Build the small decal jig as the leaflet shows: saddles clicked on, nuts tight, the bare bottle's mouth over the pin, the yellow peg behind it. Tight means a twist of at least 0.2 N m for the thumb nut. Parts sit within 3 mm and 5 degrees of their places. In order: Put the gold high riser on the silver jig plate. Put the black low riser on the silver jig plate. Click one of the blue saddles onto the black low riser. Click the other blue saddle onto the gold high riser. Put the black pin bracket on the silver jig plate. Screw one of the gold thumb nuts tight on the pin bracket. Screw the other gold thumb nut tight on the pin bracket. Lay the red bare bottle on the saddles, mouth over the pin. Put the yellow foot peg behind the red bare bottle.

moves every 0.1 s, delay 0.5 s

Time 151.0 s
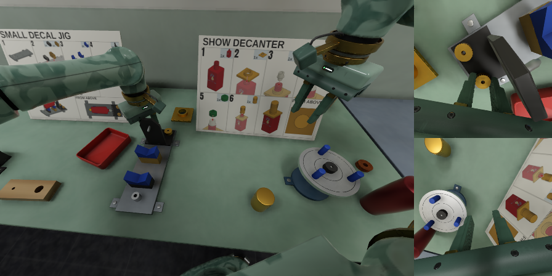C550 R560557314500600500448500585034e625518286 L455593334500600500425500434025e414528277

L501499499500533500500
L501499499500509500510
L501499499500480500500
L500499499500457500500
L500500499500446499500
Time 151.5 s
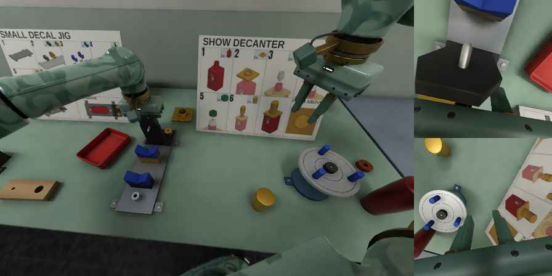C550 R560557314500600500448500585034e625518286 L455593334500600500403500522025e413535276

L500500500500445499500
L500499500500445500500
L500498500500452500482
L500499499500489500500
L500500499500530500500
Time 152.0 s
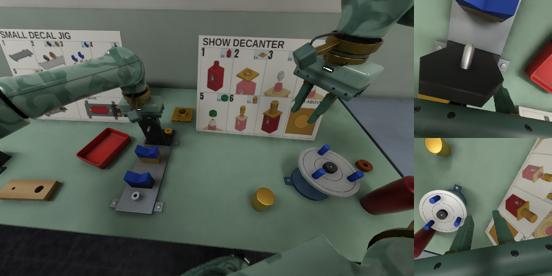C550 R560557314500600500448500585034e625518286 L455593334500600500402500482035e413533276

L500500499500551500500
L500500499500556500500
L500500499500556500500
L500500499500552500500
L501500499500533500500
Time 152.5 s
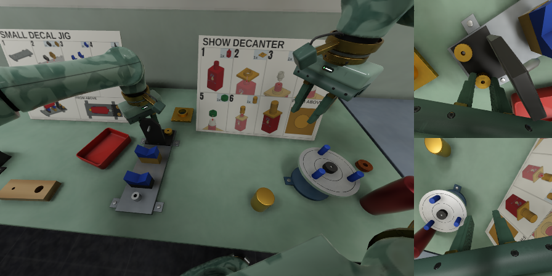C550 R560557314500600500448500585034e625518286 L455593334500600500416500447025e413530276

L501500499500510500510
L501500499500480500500
L500499499500457500500
L500498500500446500500
L499499500500445500500
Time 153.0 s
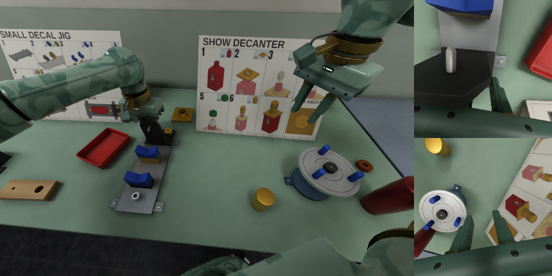C550 R560557314500600500448500585034e625518286 L455593334500600500405500531025e413536276

L500499499500445500500e502482499
L500499499500452499482
L500499500500489499500
L500500499500530500500
L500500499501552500500
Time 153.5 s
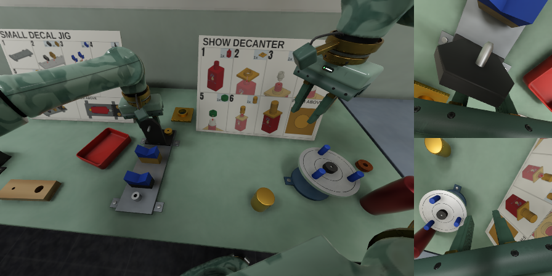C550 R560557314500600500448500585034e625518286 L455593334500600500407500463035e413532277

L500500499500556500500
L500500499500555500500
L500500499500552500500
L501500499500533500500
L501500499500509500510
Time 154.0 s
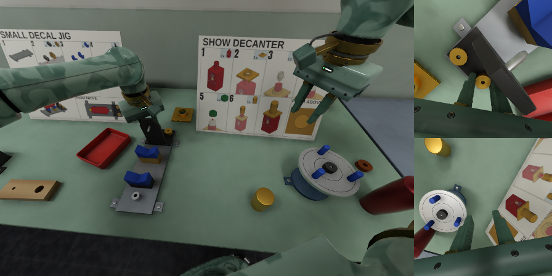C550 R560557314500600500448500585034e625518286 L455593334500600500406501465025e413531276

L501500499500480500500
L500499500500457500500
L500499500500447500500
L500499500500445500500
L500499499500444500500
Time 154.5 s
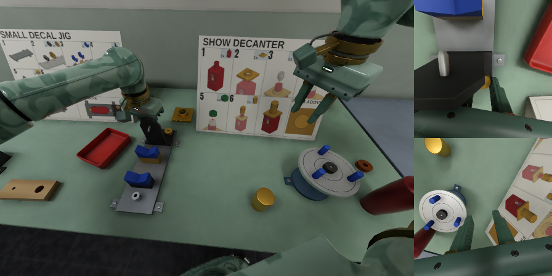C550 R560557314500600500448500585034e625518286 L455593334501600500405500531035e413536276

L500499500500452500482
L500499500500489500500
L500499499500530500500
L500499499501552499500
L500499499500556499500
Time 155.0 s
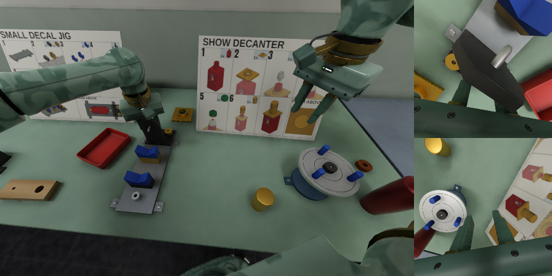C550 R560557314500600500448500585034e625518286 L455593334500600500416500446035e413530277

L500499499500555500500
L500499499500551500500
L501499499500533500500
L500499499500488500500
hold
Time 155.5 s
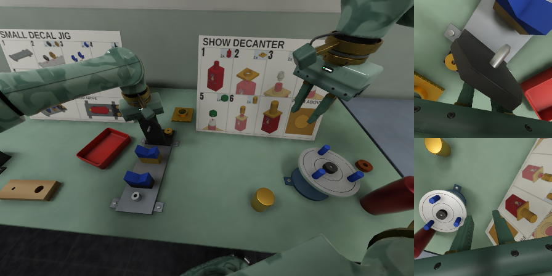C550 R560557314500600500448500585034e625518286 L455593334501600500401501484025e413533276

hold
hold
hold
L500499500500500500510
L500499500500500500505
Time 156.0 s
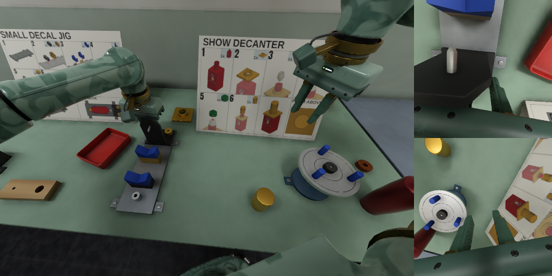C550 R560557314500600500448500585034e625518286 L455593334500600500401500512025e413535276

hold
hold
L500500499500494500500
L500500499500475500500
L500499499500458500500
L500499500500451500500
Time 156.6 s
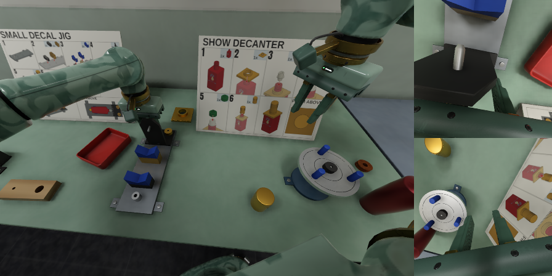C550 R560557314500600500448500585034e625518286 L455593334500600500401500512030e413535276

L500499500500456500500
L500499500501474500500
hold
L500499499500499500500
L500499499500500500470
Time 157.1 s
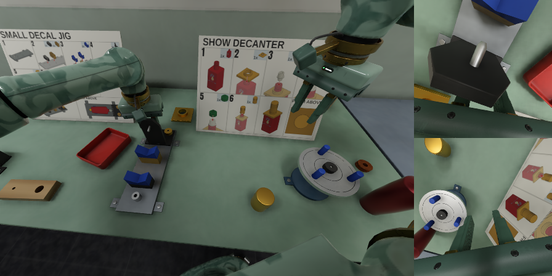C550 R560557314500600500448500585034e625518286 L455593334500600500404500470030e413532277

hold
hold
hold
L500500499500504500500
L500500499500516500500
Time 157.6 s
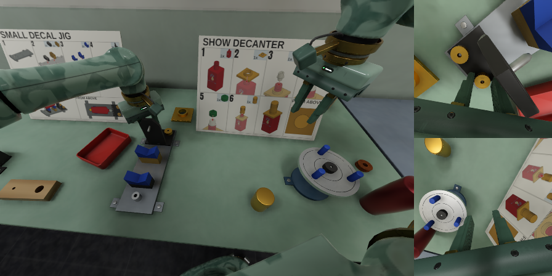C550 R560557314500600500448500585034e625518286 L455593334500600500419500441027e413530276

L500500499500528500500
L500500499500533500500
L500500499500534500500
L500500499500534500500
L500500499500534500500
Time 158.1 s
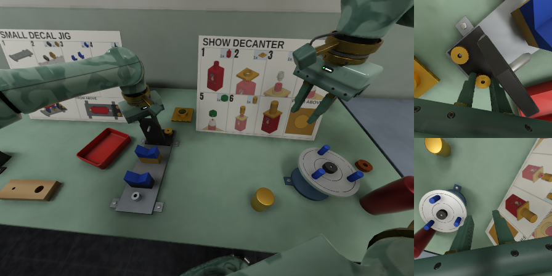C550 R560557314500600500448500585034e625518286 L455593334500600501414500449025e413530276

L500500499500533500500
L500500499500530500500
L500500500500518500500
hold
hold
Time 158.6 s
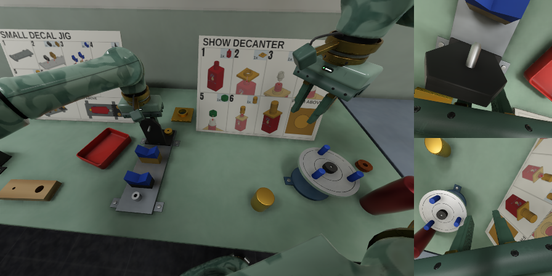C550 R560557314500600500448500585034e625518286 L455593334500600501400500506025e412535276

L501500500500500500510
L501500500500500500509
L500499499
R505499503497501505500 L499486499
R512499507493503513500 L499468499
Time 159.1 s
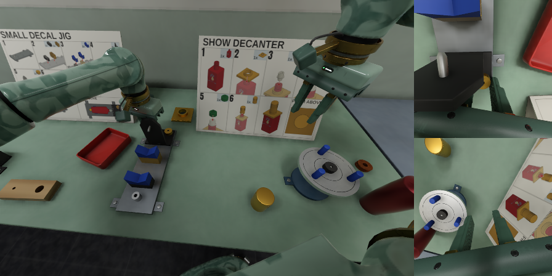C550 R560557314500600500448500585034e625518286 L455593334500600500406500533025e412537276

R519499512489505520500 L493453498500496500500
R524499516486506525540 L482446494500491500500
R525498518486507527540 L467449487500484500500
R525497518486507528540 L456458479500479500500
R523496517488506526540 L454467467499479500500
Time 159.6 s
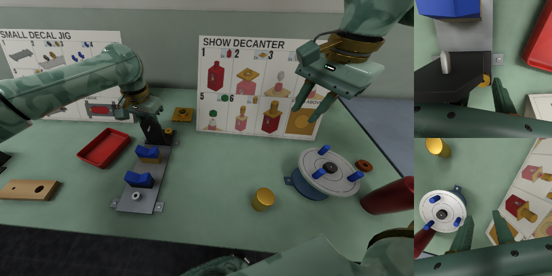C550 R562557316492600496450500586034e628521284 L455587334501600500406500533034e413533276

R522496517490506524540 L457474456499481500500
R519496515492506521540 L463479448499484500500
R517496512493505518517 L466482444498485500500
R511497507496503511500 L469483442498486501500
R504498503498501504500 L470484440498488501500
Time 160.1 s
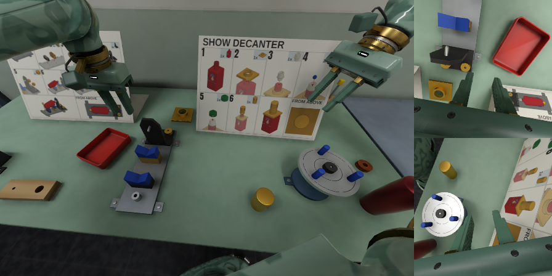C550 R575555325445580476460500592034e634532275 L438564326500600501400500506034e399517265

R500499500 L471485439499489500500
R499500499500500500500 L472486439499489500500
L475491442498489500500
L478498447498491500500
L483509459498493500500
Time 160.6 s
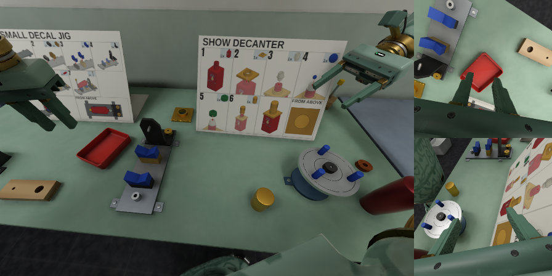C550 R582554331425560473466500594080e634534275 L421554297500600501402500480034e380510238

L488519472498495500500
L494518485
L498508494499499500500
hold
hold
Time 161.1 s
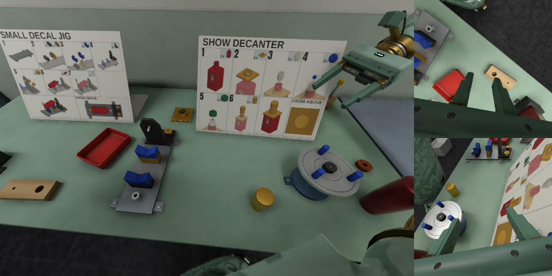C550 R582554331425560473466500594080e634534275 L409552270500600501407500464034e372515211

hold
B498501494
B493502481
B486504465
B480506450
B476507438
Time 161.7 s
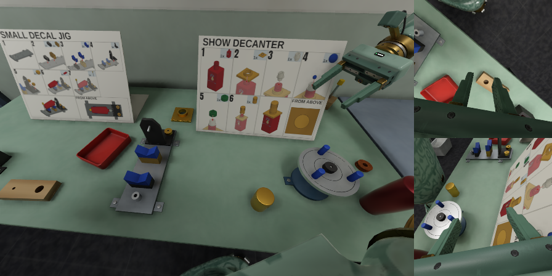C550 R582554331425560473466500594080e634534275 L408557266500600500408500462034e371518207

B474508432
B473509430
R500499499 L500500499 B474509432
B477507440
B482505452
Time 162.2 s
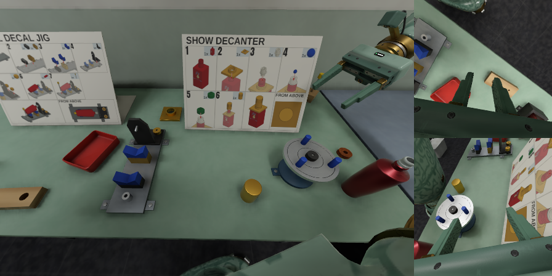C550 R582554331425560473466500594080e636534270 L408557266500600500408500462034e371518209

B488504467
B494502484
hold
hold
hold
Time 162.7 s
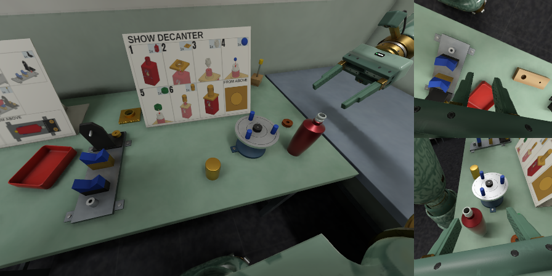C550 R582554331425560473466500594080e635534272 L408557266500600500408500462034e371518208

hold
hold
hold
R506505504498501506500
R511512508496503511500
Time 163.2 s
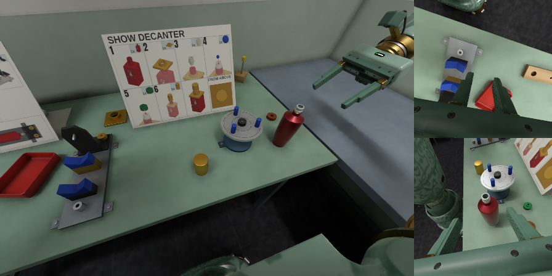C550 R582554331425560473466500594080e634534275 L408557266500600500408500462034e371518207

R511523508496503511500
R507530505498501508500
R503531502499500504500
R501527502
R500516501
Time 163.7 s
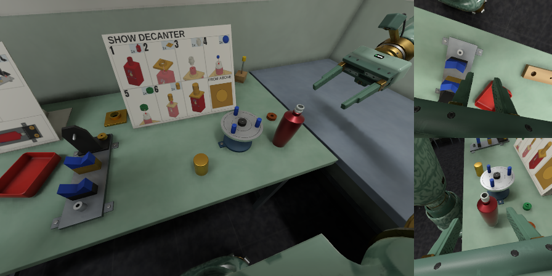C550 R584556333420554473468500595080e634534275 L408557266500600500408500462034e371518207

R500505500500500500500
R500500499
hold
R499500499
R492503497
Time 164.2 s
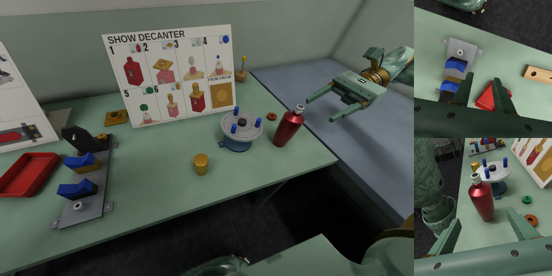C550 R586570335416547473469500595080e633535277 L408557266500600500408500462034e371518207

R483507494
R475511491500500501500
R472514490
R472516490
R474516491
R477513492
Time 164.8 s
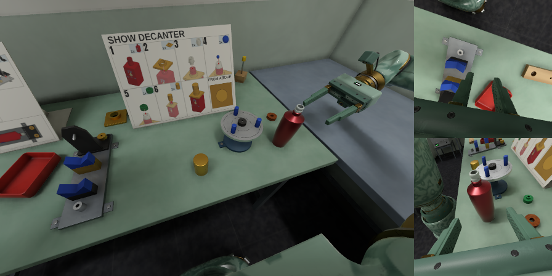C550 R582572334416547473469500595080e633536277 L408557266500600500408500462034e371518207

R480511493
R484508494
R488506495
R494503497
hold
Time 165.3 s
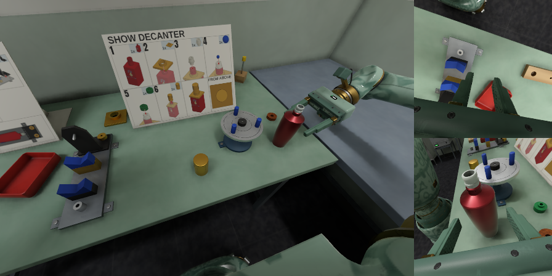C550 R568580329416546472469500595080e633537276 L408557266500600500408500462034e371518207

R500500500501500500500
R500499500501500500460
R500499500500500500460
R500499499500500500460
R500500499500500500490
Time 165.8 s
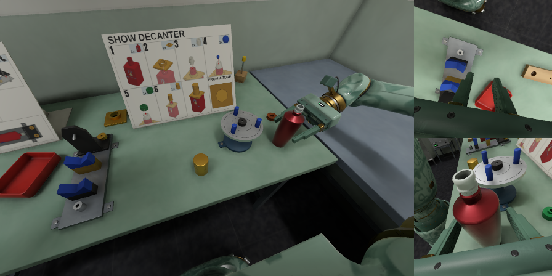C550 R563583327416546472469500595080e633537276 L408557266500600500408500462034e371518207

R500500499500500500490
R500500500500500500490
hold
hold
hold
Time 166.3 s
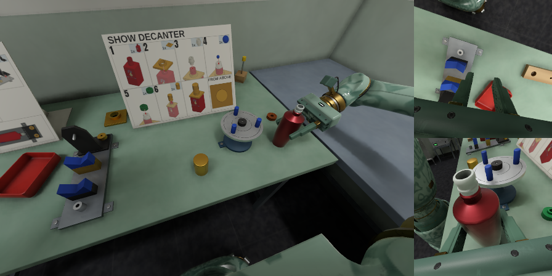C550 R563583327416546473469499595055e633537276 L408557266500600500408500462034e371518207

hold
R500483500
R499466500
R497450499501501499500
R494443498501503499500
R489442498501505497500
R483446497501508495500
R475455496502511493500
R470466494502514491500
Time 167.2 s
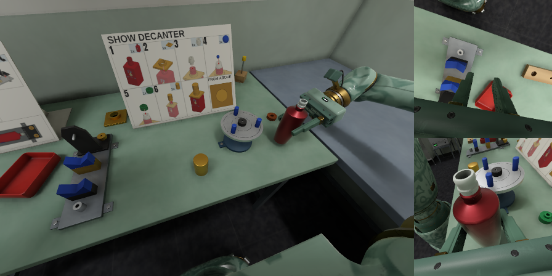C550 R563574327416547473469499595055e634536274 L408557266500600500408500462034e371518207

R470480494501514490500
R474490495501513492500
R485496497501508496500
R495499498
hold
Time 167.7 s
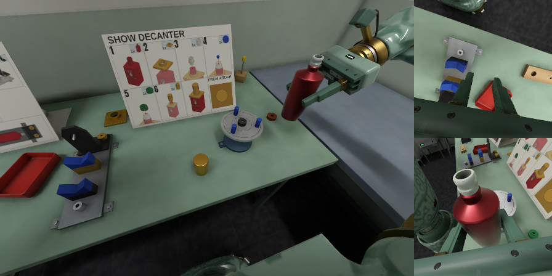C550 R554547326418556486483499599055e635534273 L408557266500600500408500462034e371518207

hold
hold
B503498508
B508493522
B514489537
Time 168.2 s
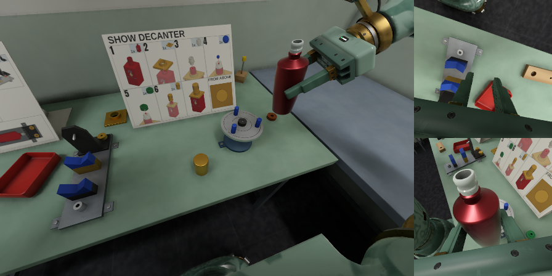C550 R545543324423563499498499600055e634533274 L408557266500600500408500462034e371518207

B519485550
B522483560
B524481567
B525481567
B525481565
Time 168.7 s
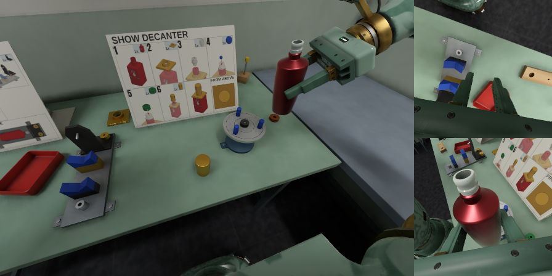C550 R545543324423563499498499600055e633533277 L408557266500600500408500462034e371518206

R500499500 B522484557
B517487546
B511491532
B506495516
hold
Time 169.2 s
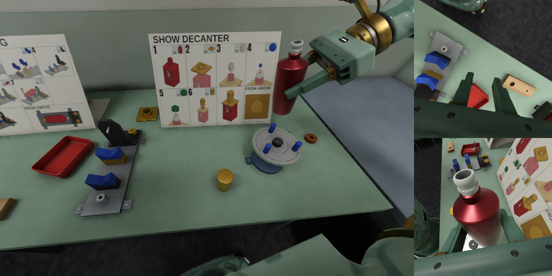C550 R545543324423563499498499600055e633533278 L408557266500600500408500462034e371518205

hold
hold
hold
hold
R486500497500507495500
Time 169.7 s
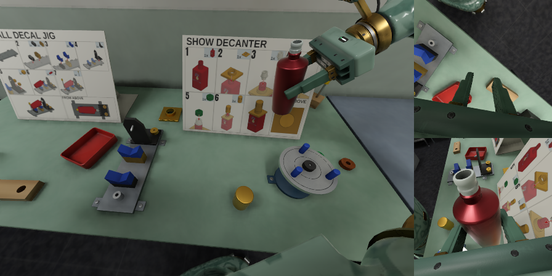C550 R545543324423563499498499600055e634533274 L408557266500600500408500462034e371518207

R470501493499515489500
R457501490499521484500
R451501488498524483500
R448501487496526483500e454454550
R448500486495527483500
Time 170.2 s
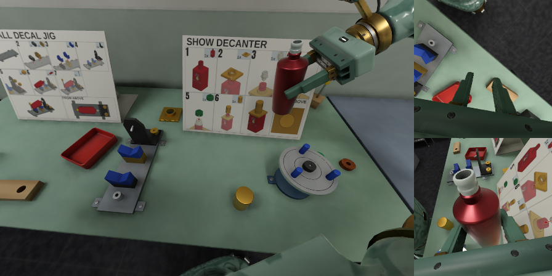C550 R543544324424565501501499600055e633532275 L408557266500600500408500462034e371518207

R448500485493527483500
R448500484491527484500
R448500483489526486500
R448500482488526487500e412466512
R447500481487526488500
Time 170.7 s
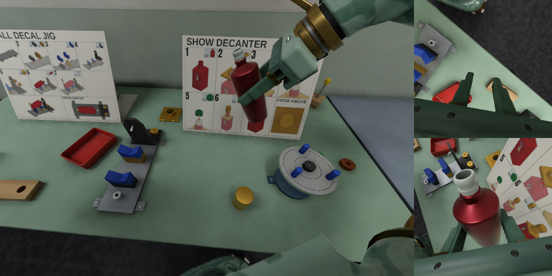C550 R518545318453586522543500590055e614513297 L408557266500600500408500462034e371518207

R447501480486526490500
R447504479484526492500
R447508479484526493500
R445514479483526495500
R445521479483525497500
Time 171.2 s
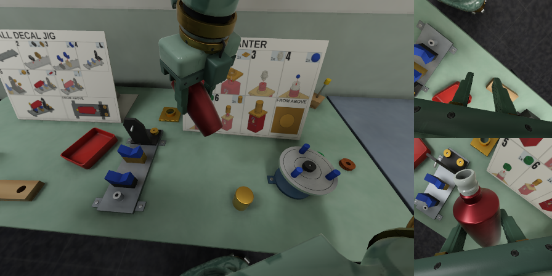C550 R490546309489598516580499560055e569493308 L408557266500600500408500462034e371518207

R450531481484523499500
R457540484486520500500
R468546488489515501500
R479547493493510502500
R489542496497505502500
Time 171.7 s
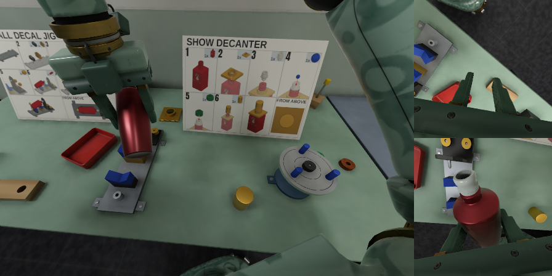C550 R462552298503599487599499517055e533499306 L408557266500600500408500462034e371518207

R495534499499502502500
R499520500
R501507500
R501500500500500500500
hold
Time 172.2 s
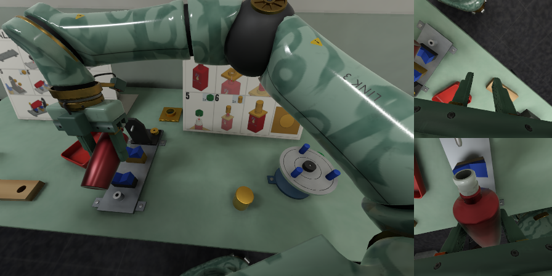C550 R447574292499595470600499493055e520518307 L408557266500600500408500462034e371518207

hold
hold
R501500501499500500500
R501502502
R501504503499499500500
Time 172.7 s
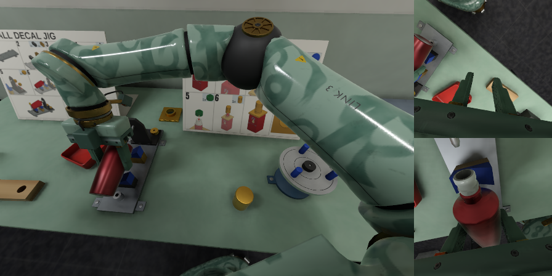C550 R446580292498595469600500492055e520522307 L408557266500600500408500462034e371518207

R501503503499499500500
R501502503
R501502503499500500500
R501502504
R501501504499500500500
R501500505
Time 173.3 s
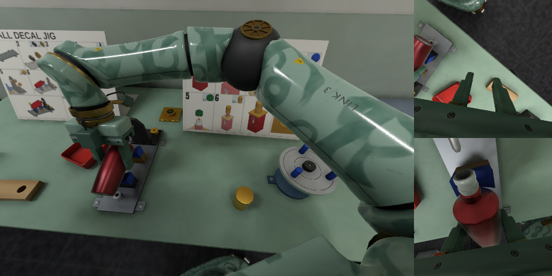C550 R446581293498595468600500493055e520523308 L408557266500600500408500462034e371518207

R501499505
R501499505
R501498505
R500498505
R500498504
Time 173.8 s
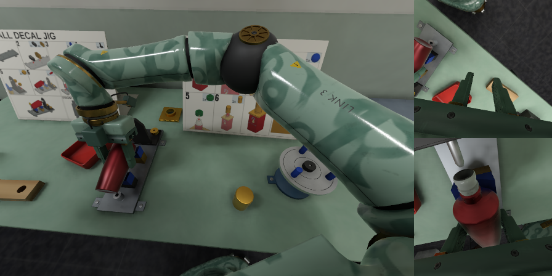C550 R447582295498594466600500493055e520524308 L408557266500600500408500462034e371518207

R501500503
R501501503
hold
R500501501
hold
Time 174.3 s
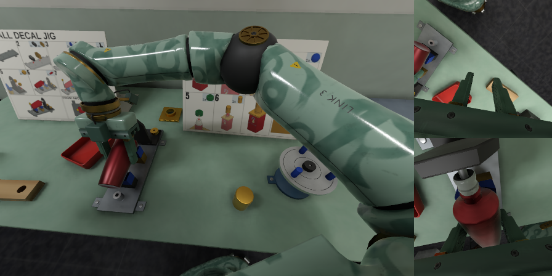C550 R447582298498594466600500493055e520524308 L408557266500600500408500462034e371518207

hold
R500499500
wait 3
R500500499500500500521
hold
hold
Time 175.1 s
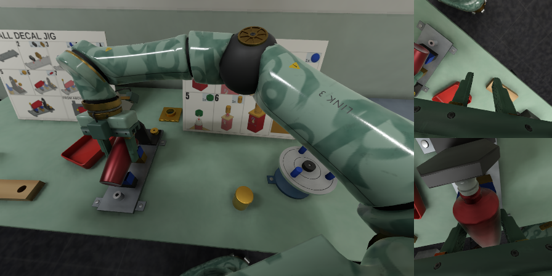C550 R447582299498594466600499493055e520524308 L408557266500600500408500462034e371518207

hold
R501493500
R500478500
R503461501
R509449501501499500500
R520446503502497500465
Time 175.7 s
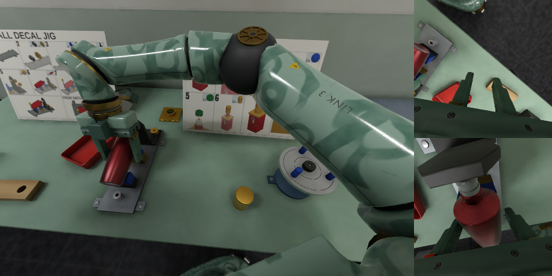C550 R447582299498594466600499493076e520524308 L408557266500600500408500462034e371518207

R536452505504496500500
R549462507506495500500
R559473508507494500500
R563482509508493499500
R564488510508493499500
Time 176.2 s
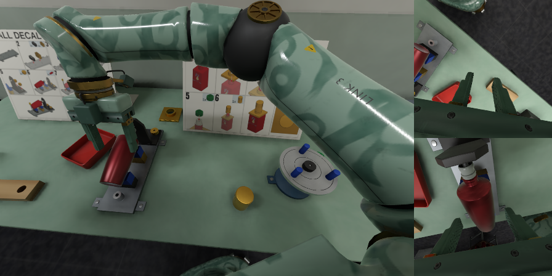C550 R449565300498595468600500494076e524512307 L408557266500600500408500462034e371518207

R564490511507493499500
R565492513507493500500
R565493515508493500500
R564493517508493500500
R562492518507493500500
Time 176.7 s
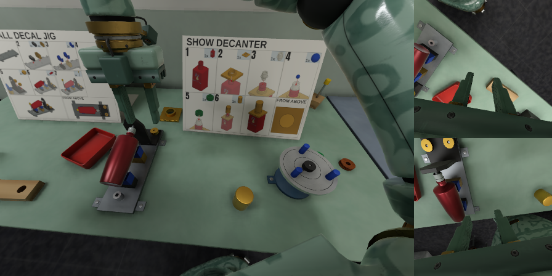C550 R476550304500598480600501504041e552499312 L408557266500600500408500462034e371518207

R562493521507493500500
R561493523508493500500
R560493525507493501500
R560493527507494501500
R559494529507494501500
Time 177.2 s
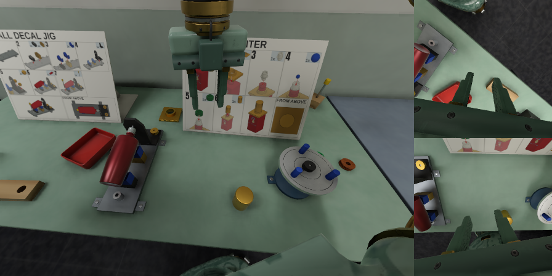C550 R509546312500600494599501516041e585497307 L408557266500600500408500462034e371518207

R557494530507494501500e537524480
R556493532507494501500e532528483
R556494534507494501500e525525485
R555494535507494501500e521522485
R555494536507495501500
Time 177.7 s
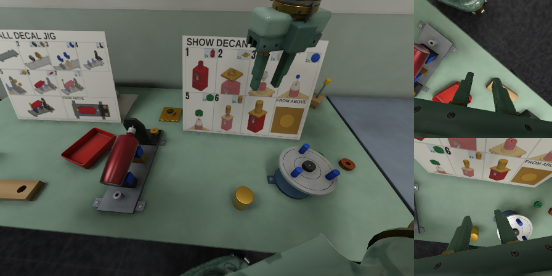C550 R541542325497600507596501528041e611503295 L408557266500600500408500462034e371518207

R554494538506495502500
R553494539506495502500
R553496540507495502500
R553499540507495502500
R553503540506495502500
